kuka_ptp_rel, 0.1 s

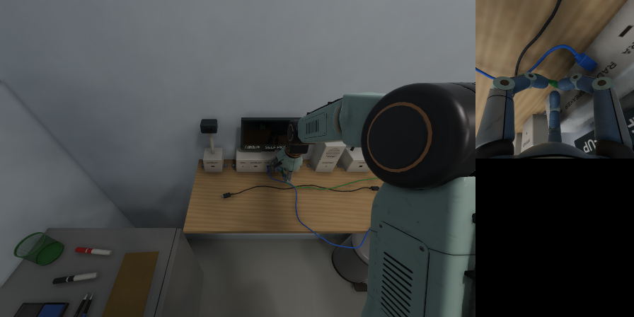R joints -2 23 100 0 35 -2, 543 22 42, 25 1 -97, 97 6 25, 17, tips 0 -20 135, 13 7 132, -13 7 132. Torso joints 268. Base. Head 0 44. Camera 54 210 591, 72 0 -70, 0 -100 0

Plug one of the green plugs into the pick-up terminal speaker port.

PTP_REL {A1 0.06, A2 0.16, A3 -0.48, A4 0.07, A5 0.18, A6 -0.11}
GRIP(3.8)
SET_thumb({thumb_x 0.0, thumb_y 0.4, thumb_z -1.0})
